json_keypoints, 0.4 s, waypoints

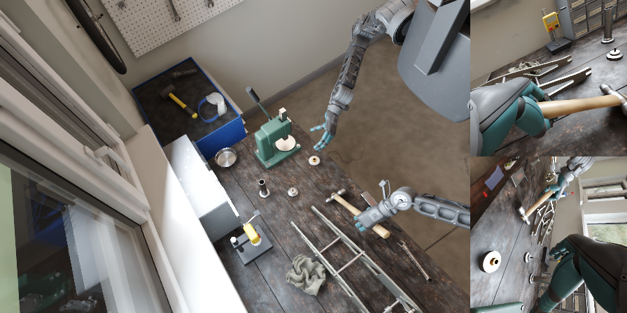R 364 -153 166, 76 -11 -64, 21 98 7, 96, tips 15 -12 123, 21 106 124, 4 106 125, -13 107 122. L 352 225 62, 4 -19 -98, -98 -21 0, 0, tips 15 -45 119, 26 -49 123, 4 -50 123, -12 -57 120. Base. Camera 739 490 1243, 0 -55 -83, -93 30 -20
{"right": {"points": [272.8, -139.7, 243.4, 351.7, -209.8, 162.0, 375.7, -96.6, 170.4], "thumb": [15.0, -12.1, 123.1], "index": [21.1, 105.7, 124.2], "middle": [4.0, 106.4, 125.3], "ring": [-12.5, 106.7, 121.6]}, "left": {"points": [346.9, 248.1, 180.2, 342.3, 223.3, 62.4, 361.9, 227.6, 62.5], "thumb": [15.2, -45.0, 119.3], "index": [26.4, -48.6, 123.2], "middle": [4.2, -49.9, 122.6], "ring": [-12.3, -56.9, 119.9]}, "base": [0.0, 0.0, 0.000]}

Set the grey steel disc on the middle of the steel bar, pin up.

{"right": {"points": [273.7, -139.9, 243.7, 352.1, -210.2, 162.1, 376.5, -97.1, 170.4], "index": [21.1, 105.6, 124.2], "ring": [-12.6, 106.7, 121.6]}, "left": {"points": [348.3, 241.4, 180.4, 340.0, 227.8, 61.1, 359.7, 231.0, 61.0], "thumb": [19.2, -63.4, 110.8], "index": [19.5, -33.6, 116.4], "middle": [4.3, -46.2, 121.0], "ring": [-12.3, -56.7, 119.8]}, "base": [-0.1, 0.4, 0.000]}
